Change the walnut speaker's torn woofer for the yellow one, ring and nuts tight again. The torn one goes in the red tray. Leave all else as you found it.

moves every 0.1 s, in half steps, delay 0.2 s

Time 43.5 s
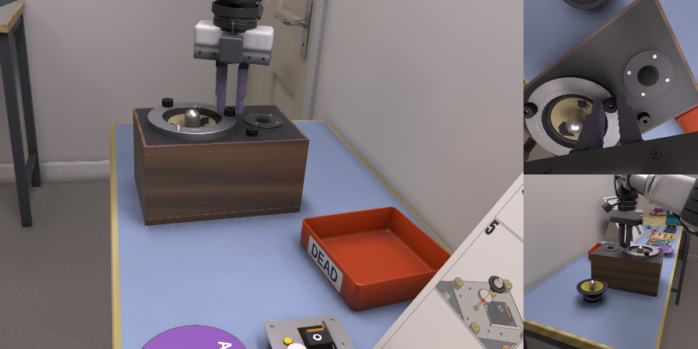C526 R494571450500600500599500512017e421525502

R500500500500392500500
R500500500500392500500
R500500500500390500500e496482496
R500500500500390500500e498494500
R500500500500392500500
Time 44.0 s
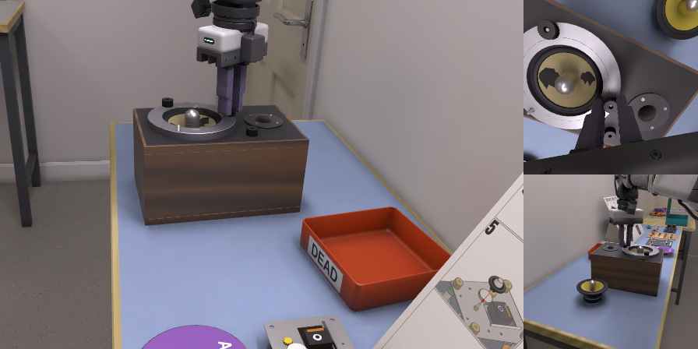C526 R494571450500600500542500591017e420519501

R500500500500392500500e498502502
R500500500500390498500e500506502
R500500500500390498500e498496500
R500500502498392500500e500504502
R500500502498392500500
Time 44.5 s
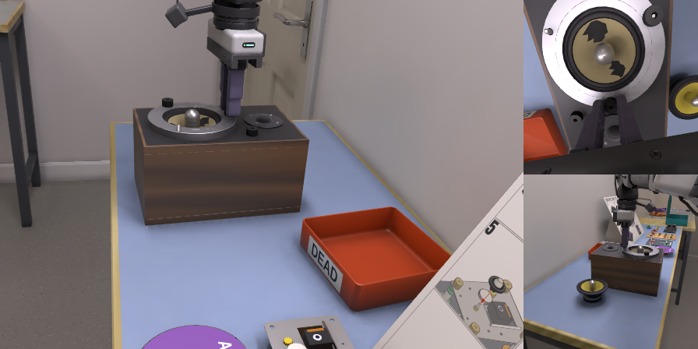C526 R494571450500600500444500583017e419518500

R500500502500390500500e500500500
R500500502500390498500e500504502
R500500502500392498500
R500500502500392500500
R500500502500398500500
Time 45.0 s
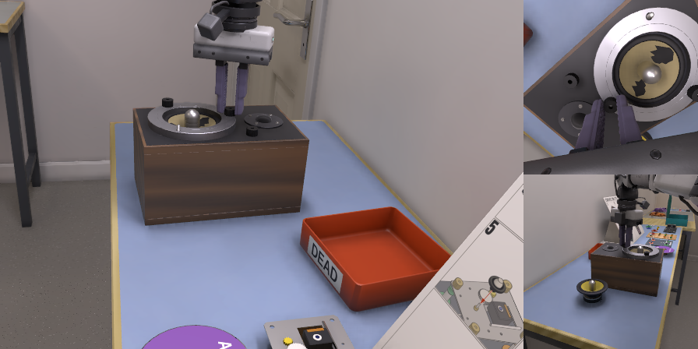C526 R494571450500600500400500495017e419517500

R500500502500436500500
hold
R498500502500496500500
hold
hold
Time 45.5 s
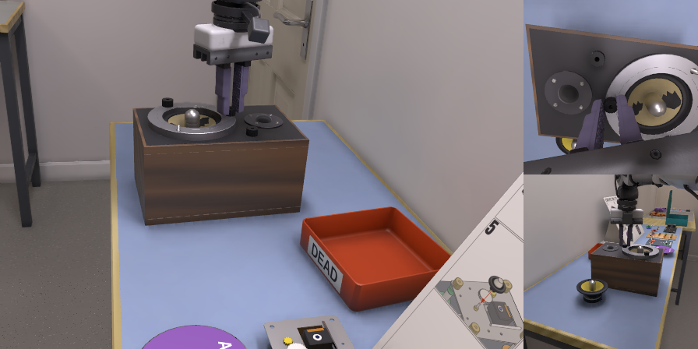C526 R494571450500600500420500440017e418512499

R500500502500502500510
R500500502500502500509
hold
hold
hold
hold
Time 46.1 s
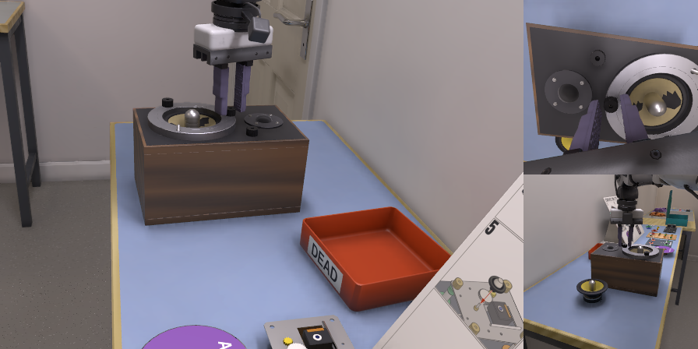C526 R494571450500600500420500440025e418513499

R500500500500508500500
R500500500500546500500e506520506
R500500500502586500500
R500500498502604500500
R500500498500608500500
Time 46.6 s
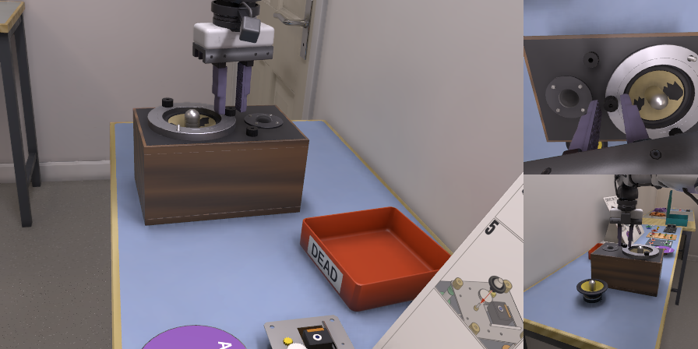C526 R494571450500600500405500470026e419516500

R500500500500608500500
R500500500502608500500e510534507
R500500498502610500500
R500500500500610502500
R500500500500608502500
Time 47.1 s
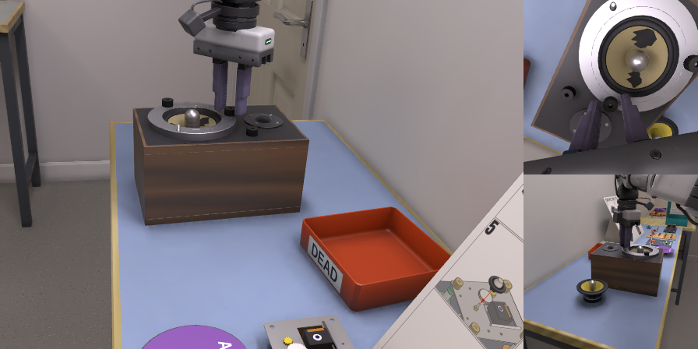C526 R494571450500600500424500566026e421524502

R500500498500608500500
R500500500500608500500
R500500500500608500500
R500500500500608500500e498494500
R500500500502608500500
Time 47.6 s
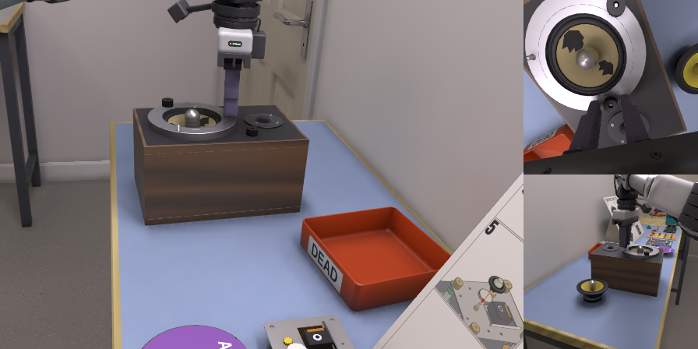C526 R494571450500600499516501599026e423530502

R498500500502608500500
R500502500500610500500e500506502
R500500500500610500500e498494500
R500500500500608500500
R500500500500608500500
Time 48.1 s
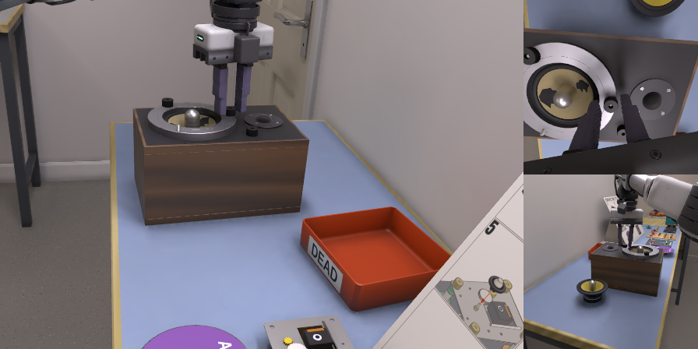C526 R494571450500600500593500537026e422529502

R500500502500602500484e496488500
R500500500500564500500
hold
hold
hold
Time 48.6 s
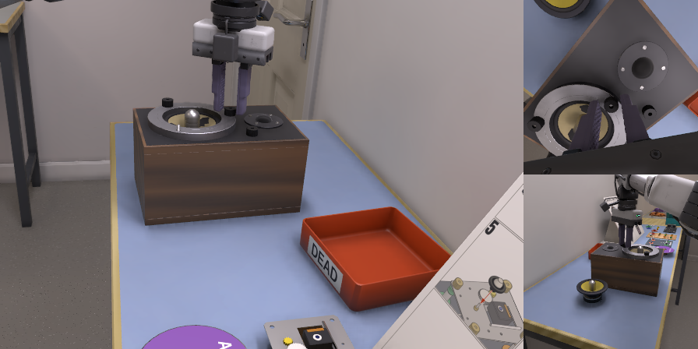C526 R494571450500600500595500470026e422528502

hold
R500500500500494500500
R500500500500456500500
R500500500500414500500e494472496
R500500500500394500500
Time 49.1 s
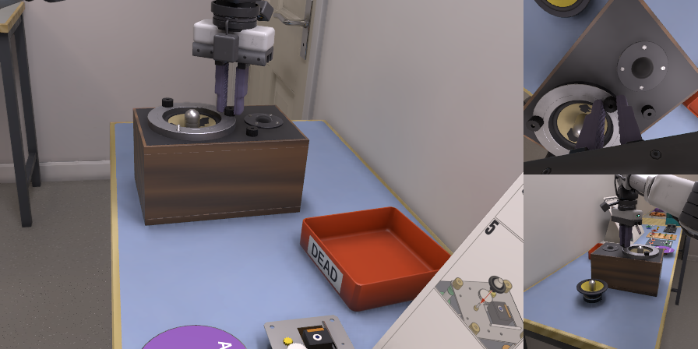C526 R494571450500600500599500483016e422527502

R500498502500392500500
R500498502500392500500
R500498502500390500500
R500498502500390500500
R500498500498392500500e496494500
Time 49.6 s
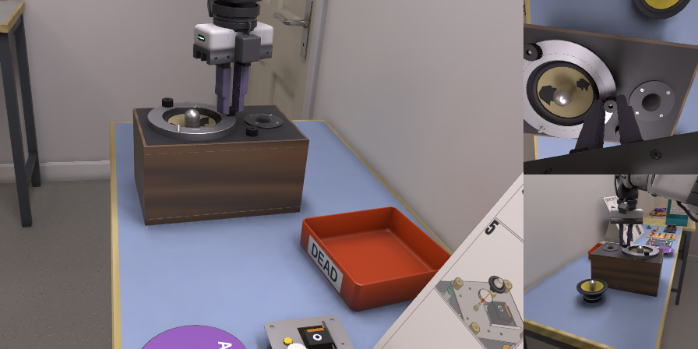C526 R494571450500600500567500575016e420519501

R500498500498392500500e498502502
R500498502500390500500e496494500
R498498500500390500500e500504502
R498496500500392500500
R500496500500392500500e500500500
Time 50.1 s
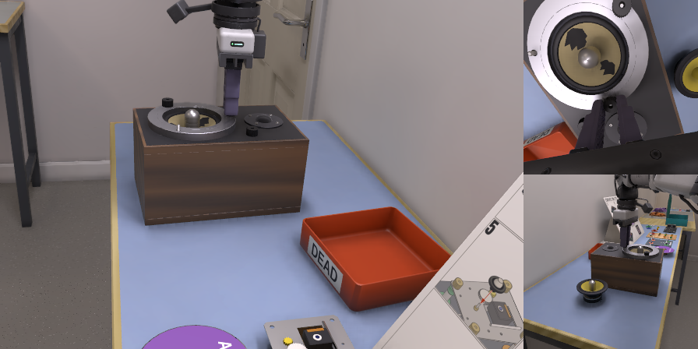C526 R494571450500600500470500596016e420518500

R500496500500390500500e500504502
R500496500500390500500
R500496500500392498500e500500500
R500496500500392498500
R500496500498392500500e492484497
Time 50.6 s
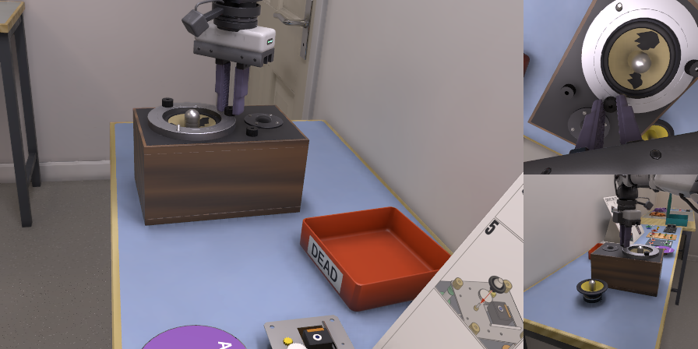C526 R494571450500600500403500524016e420518500

R500496500498390498500
R500496502500398498500
R500496502500436500500
hold
hold
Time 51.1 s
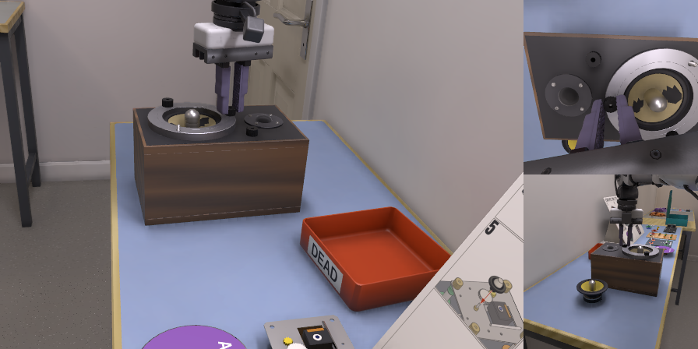C526 R494571450500600500420499440016e418512498

hold
R500498500
R500500500500500500510
R500500500500500500509
hold
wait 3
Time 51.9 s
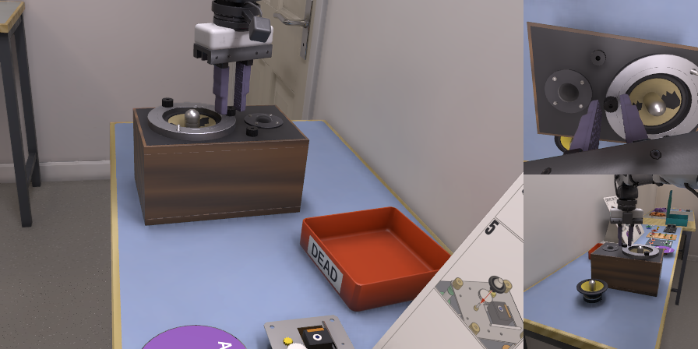C526 R494571450500600499421499439025e418512498

R500500500500508500500
R500500500500546500500
R500500500502588500500e507532511
R500502500502606500500
R500502500500610500500
R500500500500610500500
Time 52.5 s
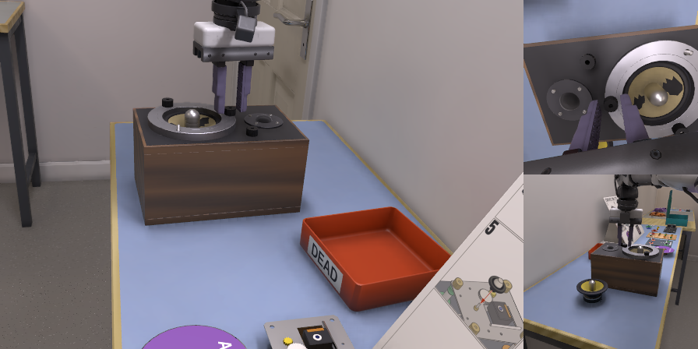C526 R494571450500600500402500479025e419517500

R500500500500610500500
R500500498500610500500
R500500500502610500500
R500500498502610500500e510532505
R500500500500610500500
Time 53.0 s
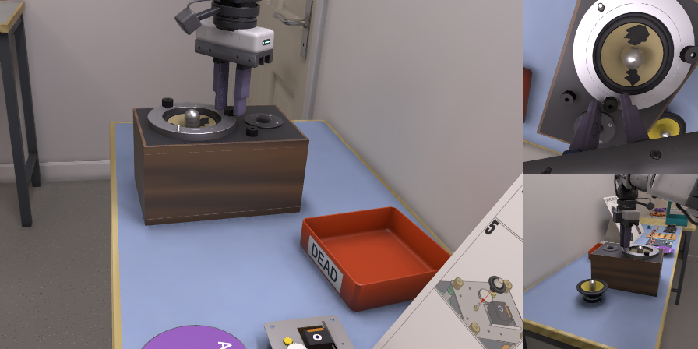C526 R494571450500600500432500573025e421524502

R500500500500610500500
R500500500500602500484
R500500498500564500500
R500500500500524500500
hold
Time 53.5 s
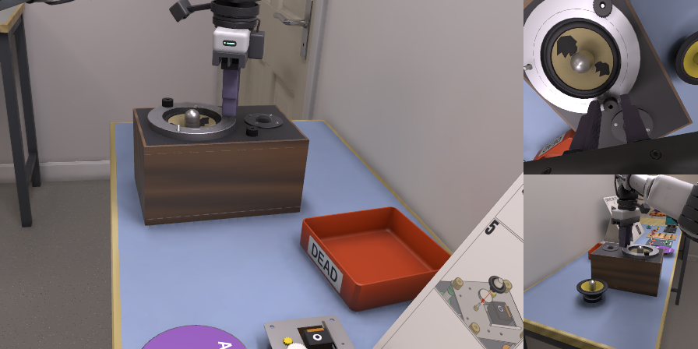C526 R494571450500600499522501597025e423530503

hold
hold
hold
hold
R500500500500492500500
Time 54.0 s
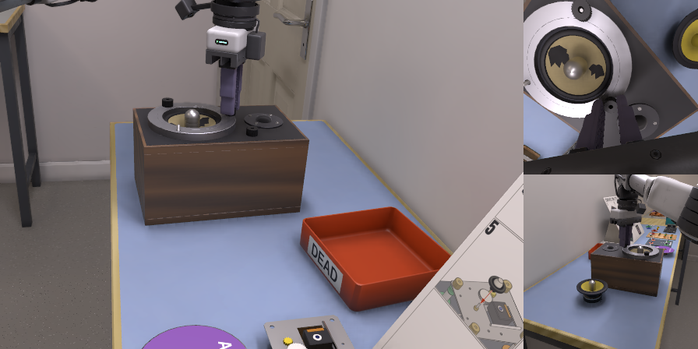C526 R494571450500600499527501596016e422530503

R500500500500454500500
R500500500500412500500
R500500500500392500500
R500498500500390500500
R500498500500390500500
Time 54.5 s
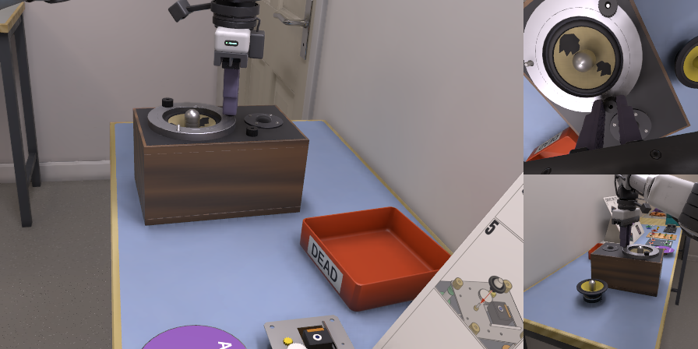C526 R494571450500600500483500598016e422527502

R500498500498390500500
R500498502498390500500e494478496
R500498500500390500500
R500500500500390500500
R500500500500390500500
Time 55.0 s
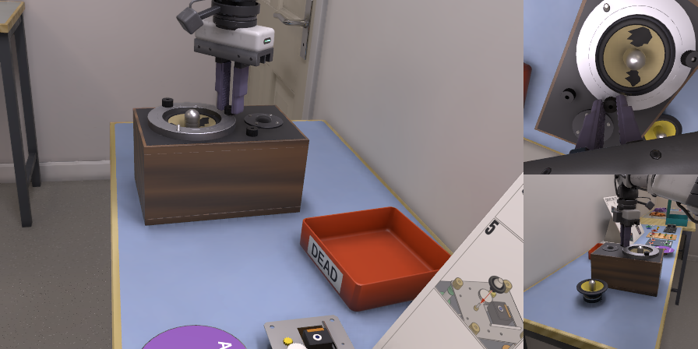C526 R494570450500600499406500535016e420519501

R500498502500390500500
R500498502500396500500
R500498502500434500500
hold
hold
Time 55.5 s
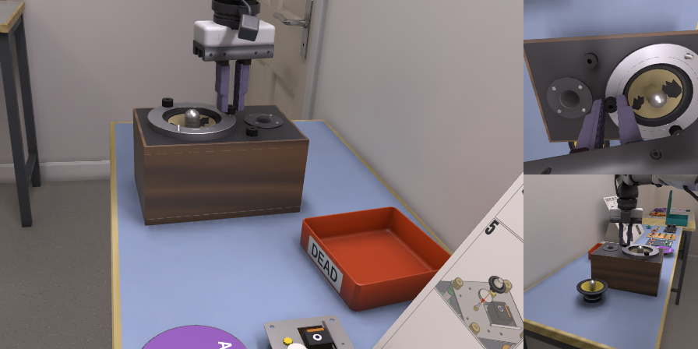C526 R494570450500600500419500442016e418511498

hold
R500496500500510500500e502508504
R500490502500526500500e502510504
R505482508500548500500e502512504
R511480513500568500500e506516504
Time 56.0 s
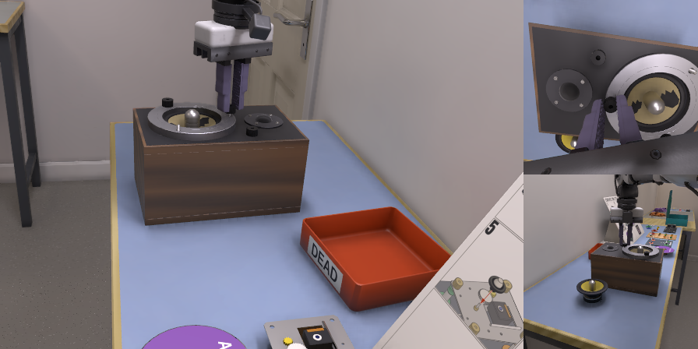C526 R494569450500600500418499443016e418512499

R518486521502582500500e510524505
R522494530502588500500
R525500534500592500500
R525500534500592500500
R525500534502592500500
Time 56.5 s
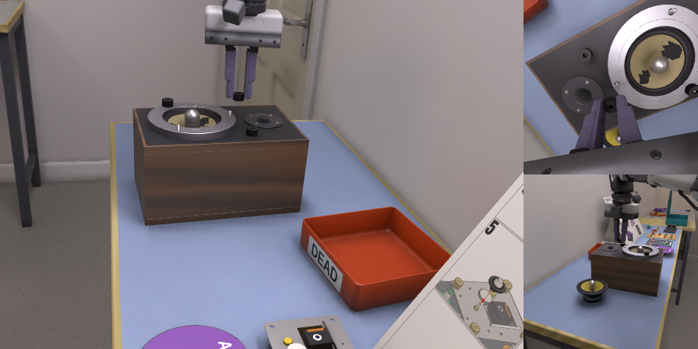C526 R498566456500600500400500510016e421519500

R526500532502594500500
R524504532500594500500
R524510532500592500500
R520518528500592500500
R516526523502592500500
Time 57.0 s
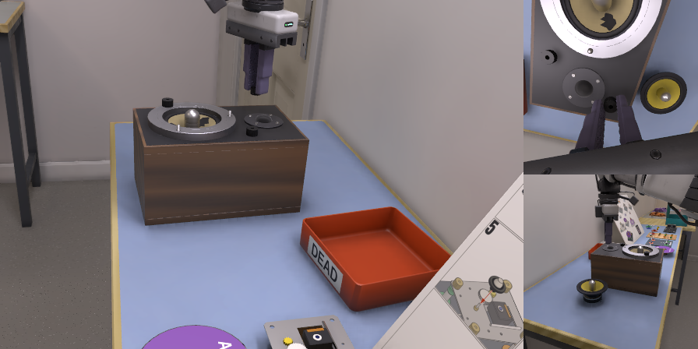C526 R505566465500600500444500583016e424525500

R509530513502582500500
R504528504500568500500
R500520500500548500500
R500512500500530500500
R500506500500516500500
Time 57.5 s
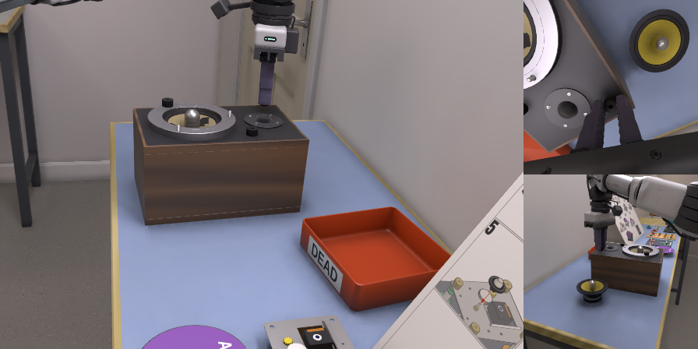C526 R508573469500600500514500599016e425531501

hold
hold
R500502500500498500513
hold
hold
R500502500
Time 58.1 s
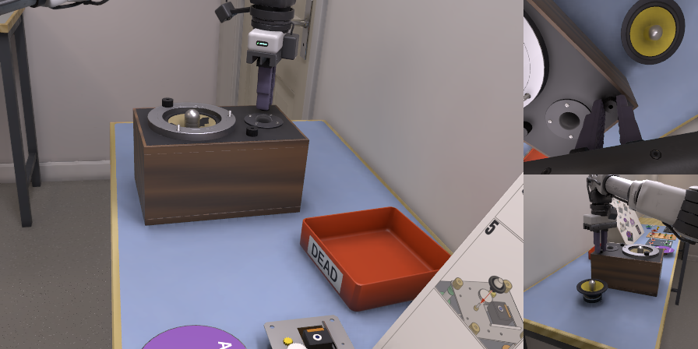C526 R508574469500600500524500597016e425531501

R500500500500502500500
R500494500500510500500
R500488500500524500500
R496476500500546500500e500498500
R490468497500566500500e500494500
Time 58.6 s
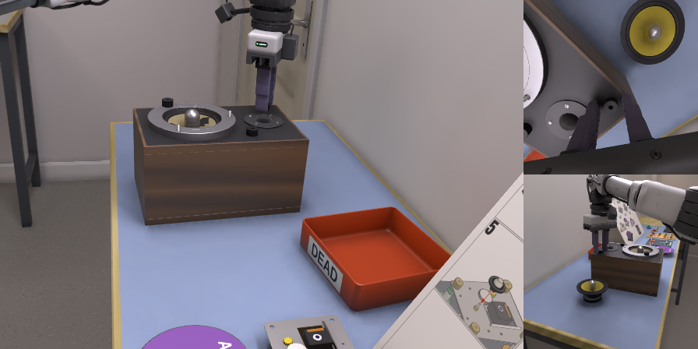C526 R508574469500600500529500596029e425531501

R481470492500580500500e488474503
R469476490500588500500e477476510
R461484487502590500500e477492514
R457492487500592502500e473500518
R457498485500592502500e469484516
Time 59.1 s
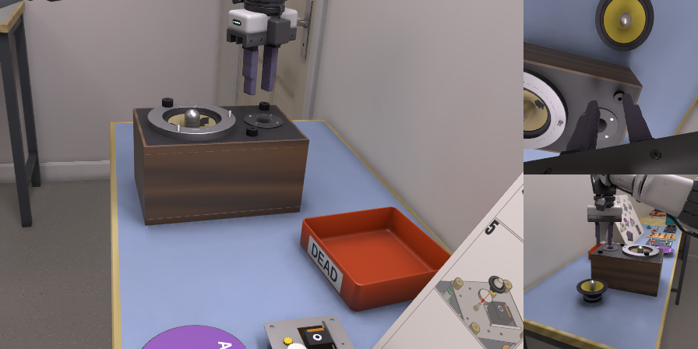C526 R503567467501600500584499555029e421527503

R457500485500592502500e471486514
R455500485500592502500e475506516
R457500487500592500500e471500516
R457500487500590500500e469488514
R455498485500590500500
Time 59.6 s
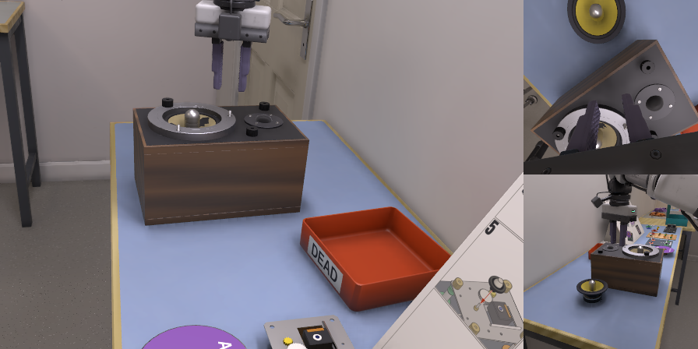C526 R491566463500600500596500471029e413526507

R457500485502592502500
R457502487502592502500e475496510
R457500485500592500500e471492510
R455498485500590500500e477510512
R459500487500584502500e477498508
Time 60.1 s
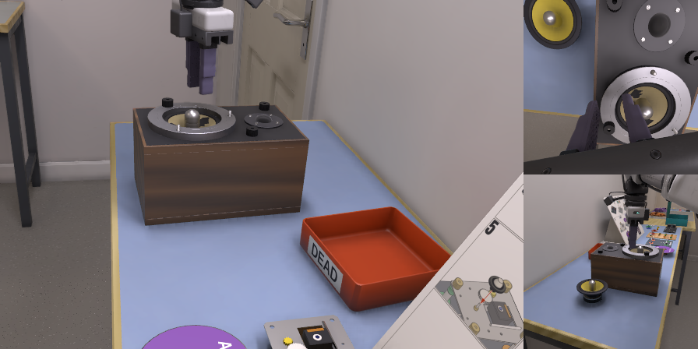C526 R479566460500600500541500409029e406525511

R467500489500576502500e478486504
R475500490500554500500
R485500493500534500500
hold
R498500500500504502500
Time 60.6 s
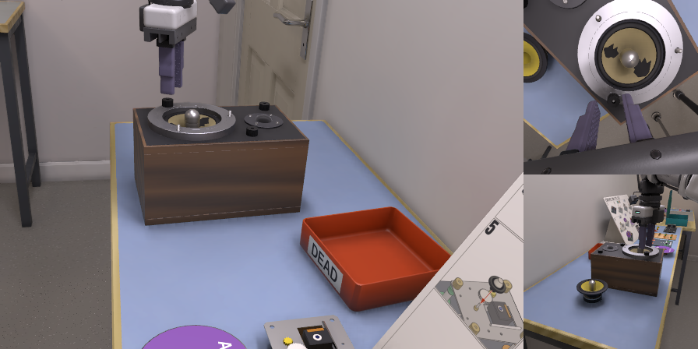C526 R470566456501600500476500403029e401526513

hold
R500500500500500500500
R500502500500502500500
R500512500500510500500
R500522500500520500500
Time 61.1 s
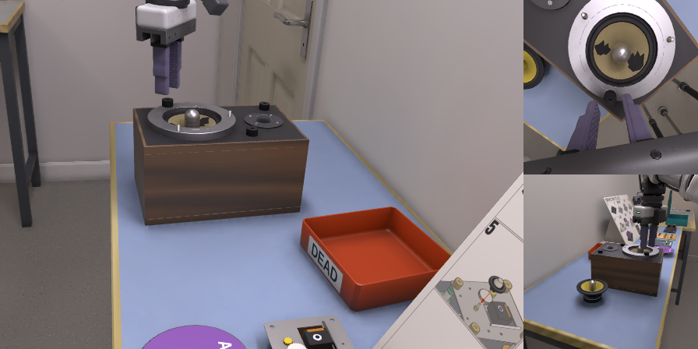C526 R469566456500600500471500404029e401526513

R500526500500526500500
R500526500500526500471
R500516500500516500500
hold
hold
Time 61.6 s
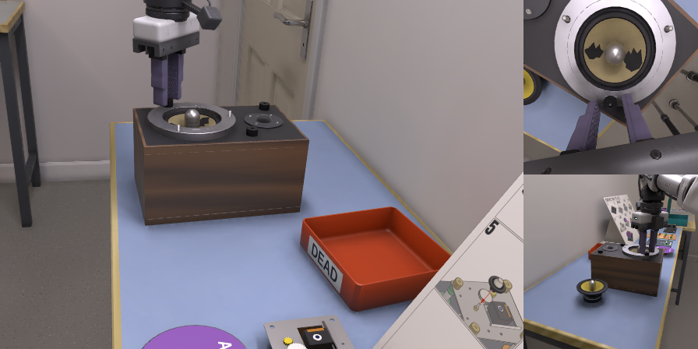C526 R469572456500600500454500411029e402531514

hold
hold
R500500500500492500500
R500500500500452500500
R500500500500408500500
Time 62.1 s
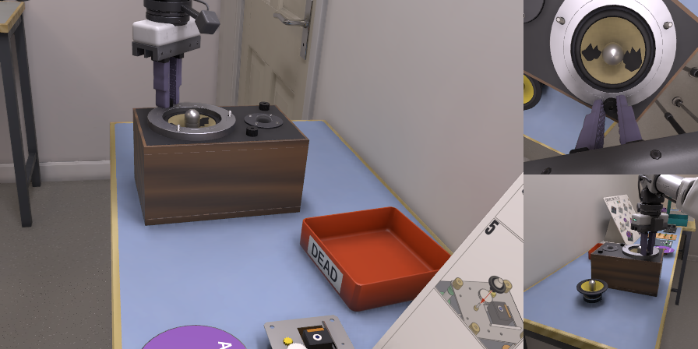C526 R469572456500600500454500411016e402531514

R500500500500388498500
R500500500500384498500e485456493
R500500500498382500500
R500500500498382500500
R500500500498384500500e492478495
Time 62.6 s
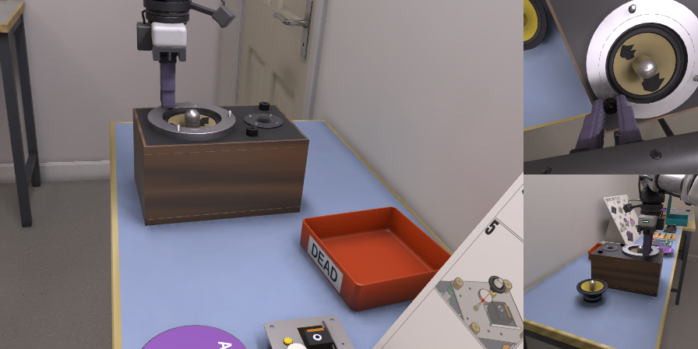C526 R469572456500600500540500408016e399521512

R500500500498384500500e494488498
R500498500498382500500e500506502
R500498500498382498500e498504502
R500498500498384498500e498508504
R500498500498384498500e498498500
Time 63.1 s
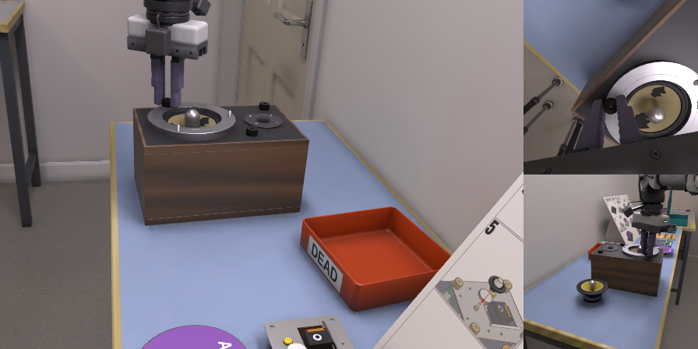C526 R469572456500600500600500495016e398518511

R500498500498382498500e498504502
R500498500500382498500e498498500
R500498500500384500500e500504502
R500498500498384500500e498494498
R500498500498382498500e498504502
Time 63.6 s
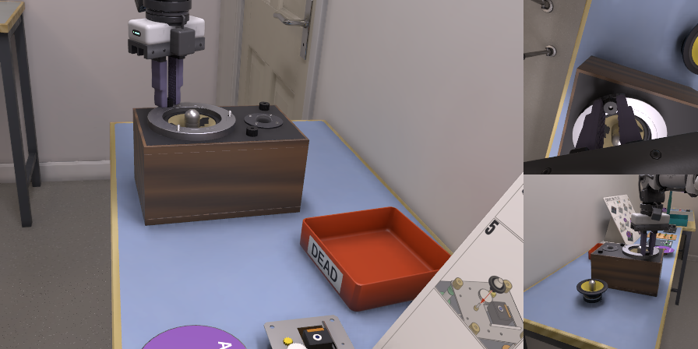C526 R469572456500600500550500587016e398518511

R500498500500382498500e498496500
R500498500498384500500e500502500
R500498500498384500500e498494498
R500498500498382500500e500504502
R500498500498382500500e498496500
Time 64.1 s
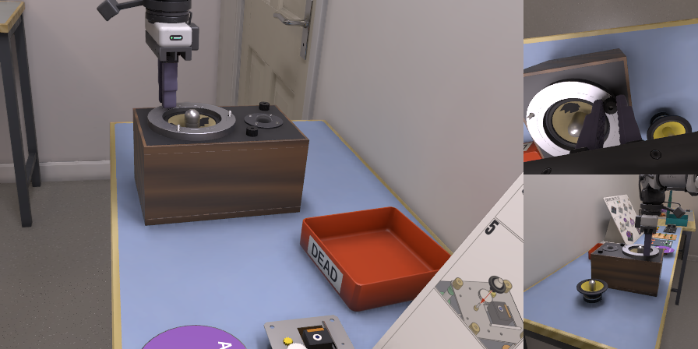C526 R469572456500600500446500584016e398518511

R500498500498384500500e500506502
R500498500500384500500e498494498
R500498502500382500500e492478493
R500498500498390500500e496492498
R500498500500432498500
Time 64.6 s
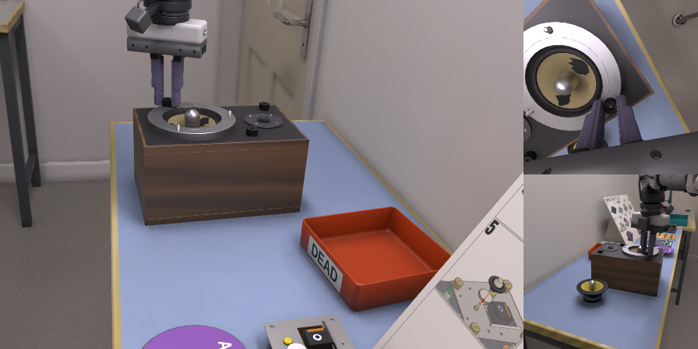C526 R469572456500600500401500490016e397516510

R500498500500476500500e500504502
hold
hold
hold
hold
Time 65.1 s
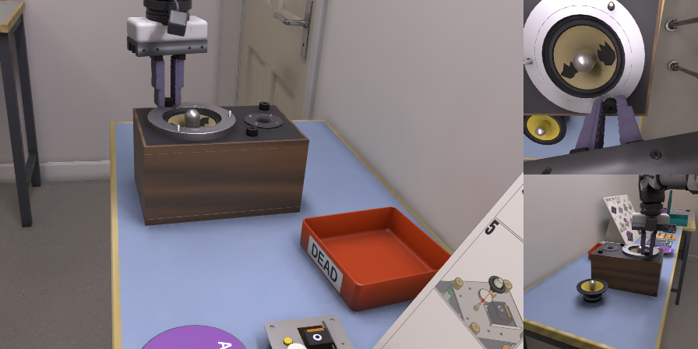C526 R469572456500600500413500450016e397516510

hold
R500496502
hold
hold
R500500500
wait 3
R500500500500500500510
R500500500500500500509
hold
hold
R500500500500518500500
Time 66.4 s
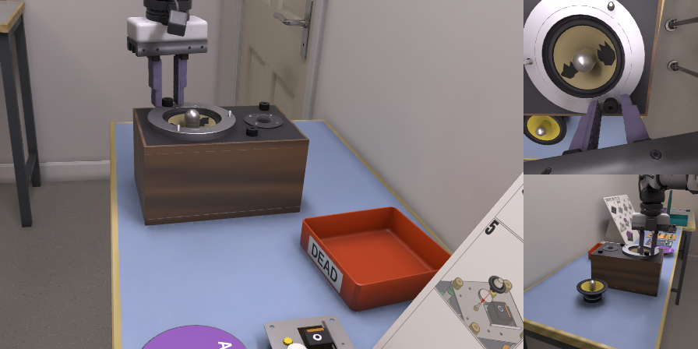C526 R469572456500600500413500450026e397516510

R500498500500564500500
R500496500500602500500
R500498500500614500500e513546511
R500500500500616500500
R500502500502618500500
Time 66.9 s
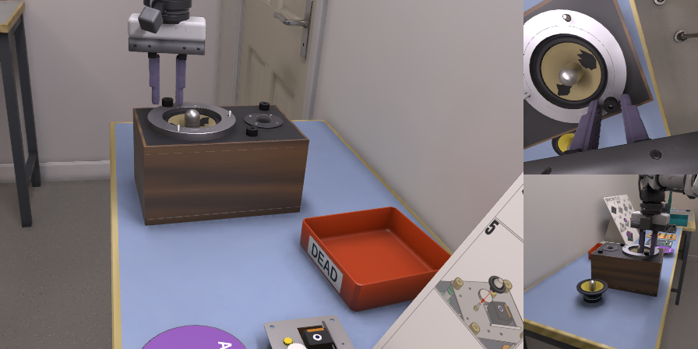C526 R469571456500600500401500512025e399523512

R500500500502618500500e506520504
R500500500500618500500e502510502
R500500500500618500500e500506502
R500500500500618500500e498496500
R500500500502618500500
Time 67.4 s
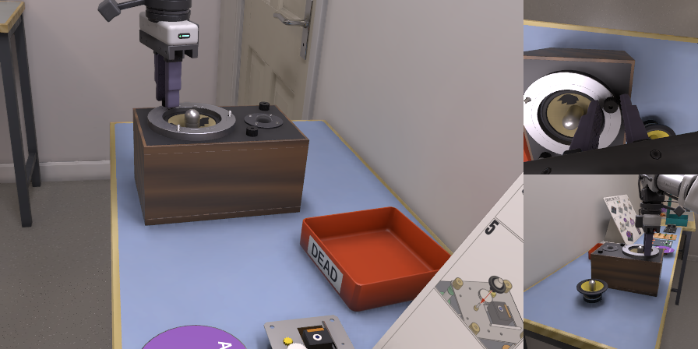C526 R469571456500600500467500594025e401529513

R500500500502618500500e498494500
R500500500500618500500
R500500500500618500500e496494500
R500500500500618500500e498498500
R500500500502618500500e500498500
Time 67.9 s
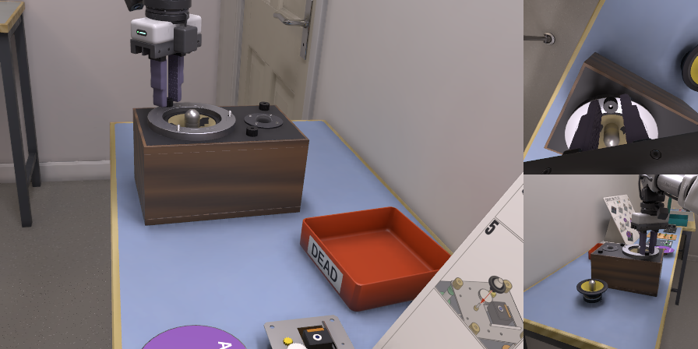C526 R469572456500600500570500571025e401529513

R500500500500618500500e500500500
R500500500500618500500e502506500
R500500500502616500500e498496500
R500500500502618500500
R500500500502618500500e498494500
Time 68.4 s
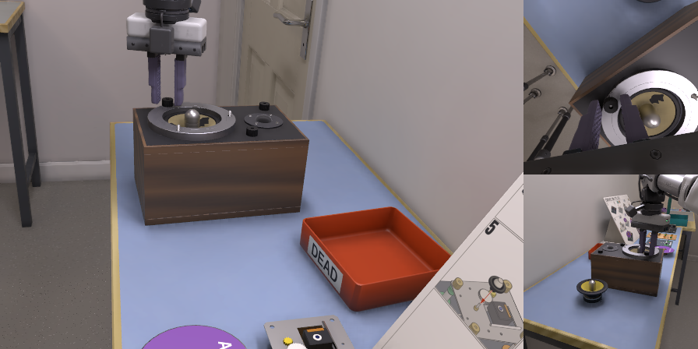C526 R469572456500600500595500470025e401529513

R500500500500618500500e500496498
R500500500500600500484
R500500500500554500500
hold
hold
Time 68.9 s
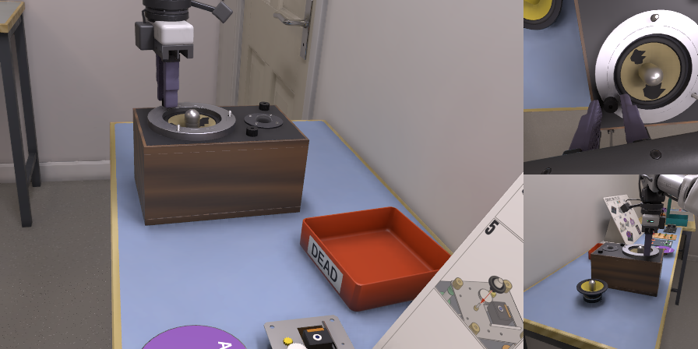C526 R469572456500600500535499406025e401531514

hold
hold
R500500500500482500500
R500500500500436500500
R500500500500398500500
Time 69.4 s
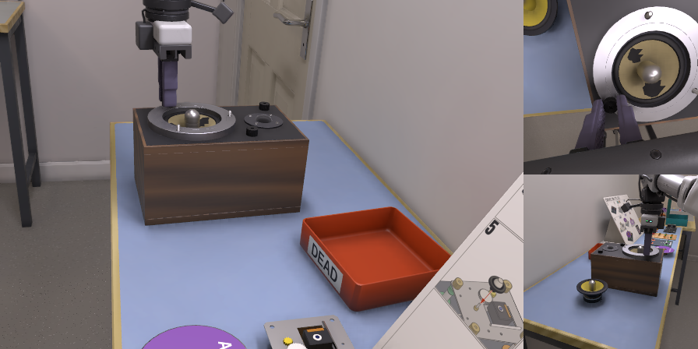C526 R469571456501600500540500408016e401530514

R500500500498384500500
R500500500498380500500
R500500500498380500500e485452489
R500500500498382500500e490472493
R500500500498382500500e494488498
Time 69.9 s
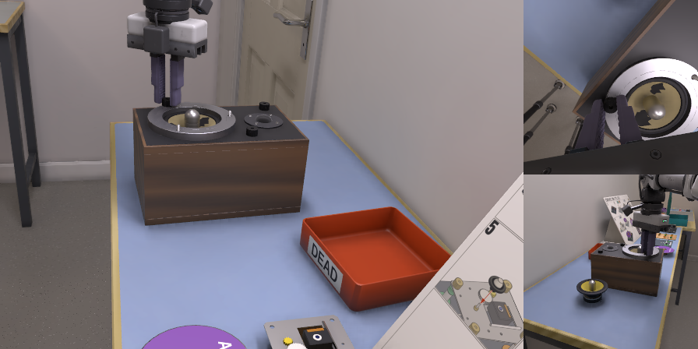C526 R469571456500600500599500489016e398519511

R500500500498380500500e498500500
R500500500498380500500e498498500
R500500500500382500500e502510504
R500500500500382500500e500500500
R500500500498380500500e498502502
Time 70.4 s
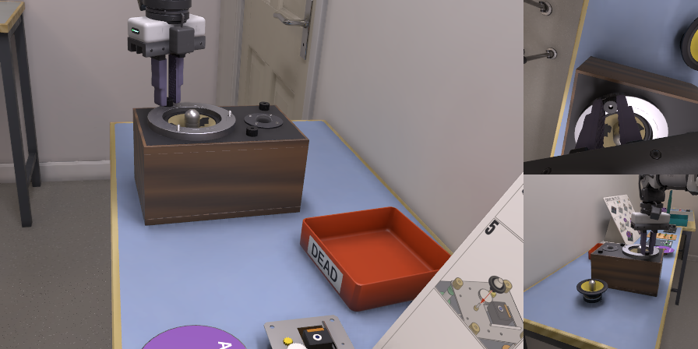C526 R469571456500600500554500584016e398518511

R500500500498380500500e496494500
R500500500500380500500e500502502
R500500500500380500500e502502500
R500500500498382500500e502508502
R500500500498382500500e498498500
